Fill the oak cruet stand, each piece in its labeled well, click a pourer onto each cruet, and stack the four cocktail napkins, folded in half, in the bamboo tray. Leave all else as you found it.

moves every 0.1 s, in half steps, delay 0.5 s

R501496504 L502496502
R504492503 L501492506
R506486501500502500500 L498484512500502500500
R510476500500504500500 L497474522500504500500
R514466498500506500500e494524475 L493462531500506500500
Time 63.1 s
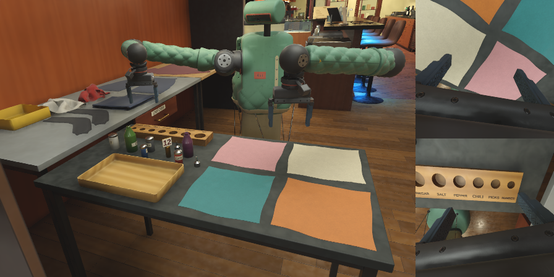C524 R423587560500600500400500509110e392538683 L565587468500600500400500509110e675548529

R519458497500506500500e500490476 L492452539500506500500
R523448496500508502500e506462477 L490446547500508500500
R525444494500508502500e510448475 L490442551500510502500
R526446492500508500500e514438478 L488440551500510500500
R524444492498508500500e517430480 L488440549500508500500
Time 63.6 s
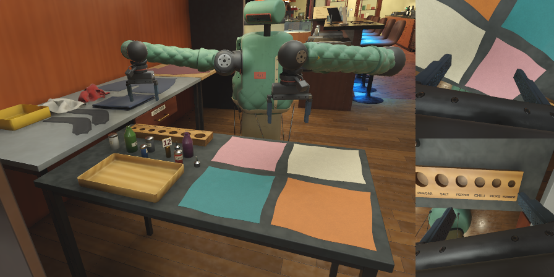C524 R424584559501600500401500511110e392539681 L564583471500600500401500510110e675547529

R524444492498510500500 L486440552500508500500
R526444492500510500500 L488440553500508500500e487456506
R526444492500508500500 L488440551500510500500e488436512
R524444492500508500500 L490440549502508500500e490444513
R523446494500508500500 L488440551502508500500
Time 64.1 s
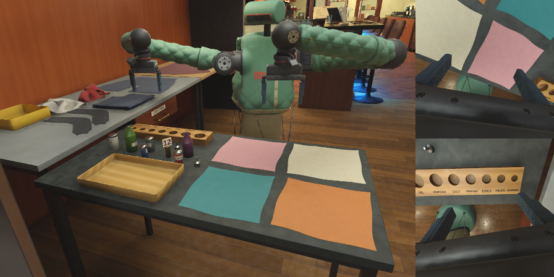C524 R430571557500600500402500518110e393531678 L561569483500600500402500518110e676540530

R524446492500508500500 L488440549500508500500e484458510
R524446492498510500500 L488442549500510500500e485442516
R524444492498510500500 L490440551500510500500e485446516
R525444494500508500500 L488440553500508500500e480464509
R523448494500508500500 L490444547500508500500e481476505
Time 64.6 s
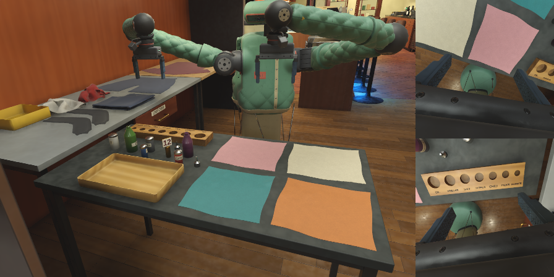C524 R436557554500600500403500526110e398514675 L557554496500600500403500526110e676527533

R521454493500508500500 L491452541502508502500e481480503
R515464494 L493460533502506502500e485480506
R511472496500504500500 L494472523500504500500e487476508
R508484499 L497482516e487482506
hold
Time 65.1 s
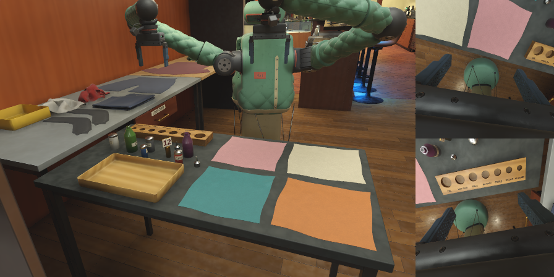C524 R442543551500600500406500533110e404501672 L554539509500600499406501533110e674513537

hold
R502496502
hold
hold
R503496505
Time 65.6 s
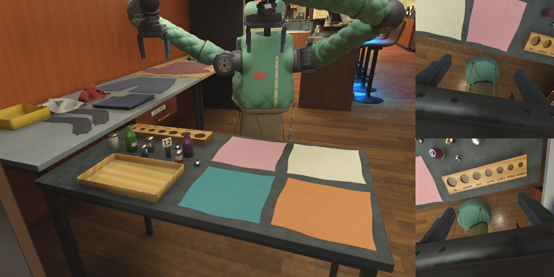C524 R445537549500600500407500537110e408494670 L552532515500600500407500537110e672506540

R503492505 L503494505
R503492505 L505494505
R503494505
hold
hold
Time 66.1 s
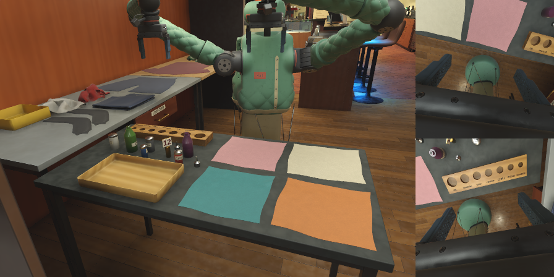C524 R444537549500600500407500537110e408494670 L552532515500600500407500537110e673506540

R505506495500502500500
R506514487500506500492
R508526477500510500500
R509536469500514500485
R511546459498516500500
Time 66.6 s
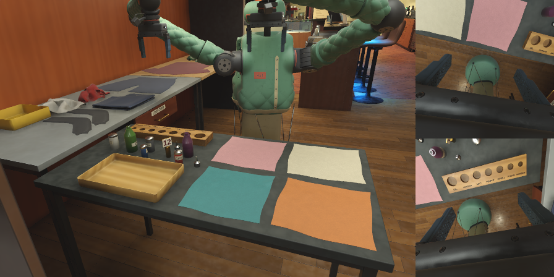C524 R445536550500600500407500537110e408494671 L553531515500600500407500537110e673506540

R513552454498518500493
R514556452500520500500
R514558450500520500493
R514554452498518500500
R514554452498518500493
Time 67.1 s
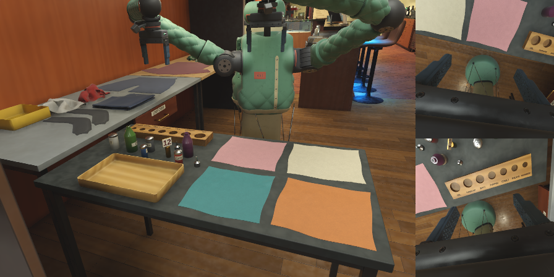C524 R446543544500600501411500545095e409492666 L552531515500600500407500537110e673506540

R513554454498520500500
R514556452500520500492
R512556451500520500500
R512558449498520502493
R512556451498520502500
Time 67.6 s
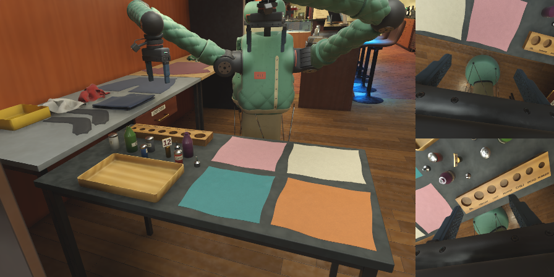C524 R449559530500600500420500560074e413488653 L552531515500600500407500537110e673506540

R514554452498520500493
R513556454498520500500
R511558455498518500500
R510564463500514500500
R508564473500508500500
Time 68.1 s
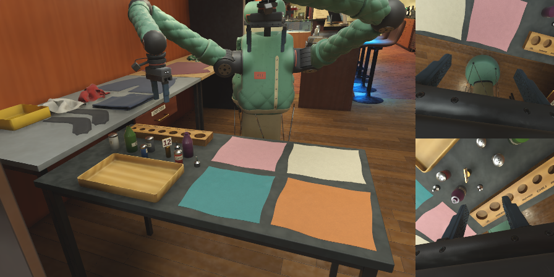C524 R451574518500600500431500572059e418486637 L552531515500600500407500537110e673506540

R506560485
R503552492498500500497
R503540496498500500497
R504526499
R504512501
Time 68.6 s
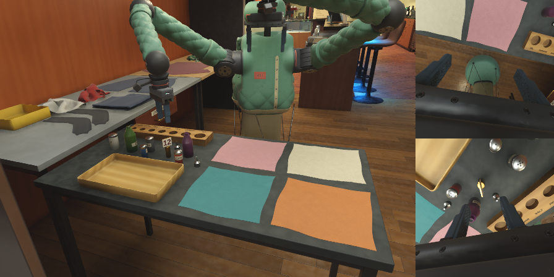C524 R454592505500600500444500583052e424488620 L552531515500600500407500537110e673506540

hold
R502496502
hold
hold
hold
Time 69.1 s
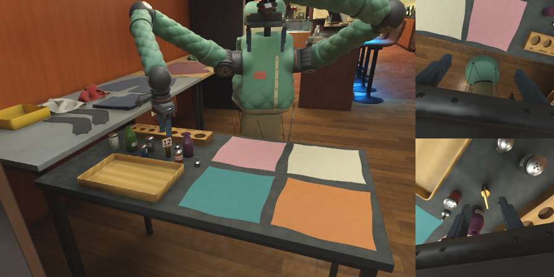C524 R454604502501600500445500583049e424492614 L552531515500600500407500537110e673506540

R502502502
R502508502500500502497
R502518502
R502524502
R502532502500500500497
R500536502500500500494
R500538502e508520465
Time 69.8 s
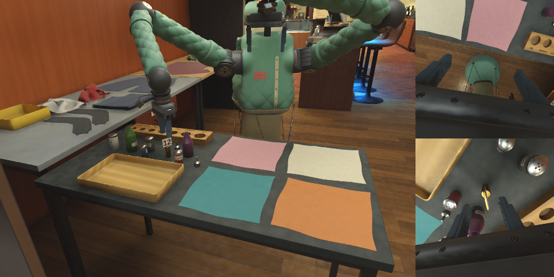C524 R454605502500600500445501583049e424493613 L552531515500600500407500537110e673506540

R502538502500500500497
R502532502
R501530504
R502520502
R502512502
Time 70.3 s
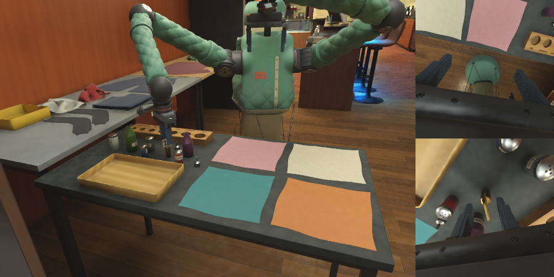C524 R454614502500600500445500584040e424495610 L552531515500600500407500537110e673506540

R502504502
hold
R502496502
hold
hold
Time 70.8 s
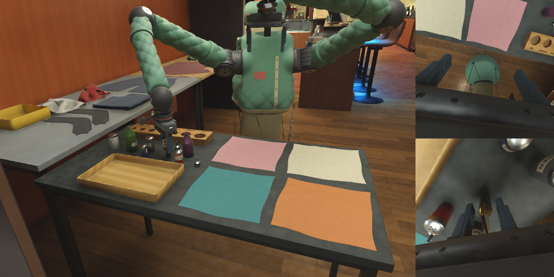C524 R454622503500600500445500584037e425498606 L552531515500600500407500537110e673505540

hold
hold
R502496500
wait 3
R502496502500500502494
hold
hold
R502496502500500500494
hold
R500496502500500500494
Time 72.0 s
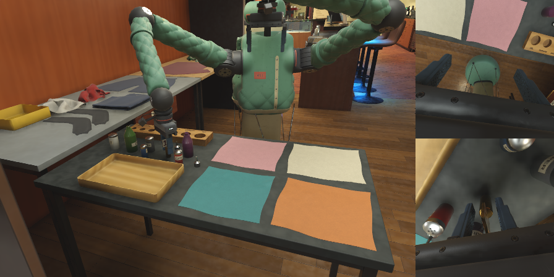C524 R454623502500600500445500583037e425498606 L552531515500600500407500537110e673505540

hold
R502496500500502500494
hold
hold
hold
